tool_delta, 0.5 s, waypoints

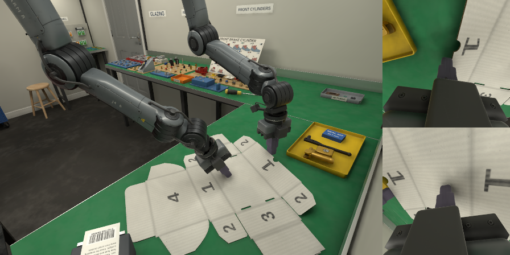R 89 482 518, 48 86 16, -82 50 -27, 0. L 255 449 585, 6 100 2, -95 7 -31, 0. Base. Camera 498, -3 50 86, 100 6 0

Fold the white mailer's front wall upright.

R500504506500500500500 L500490492479500501500 B500500500
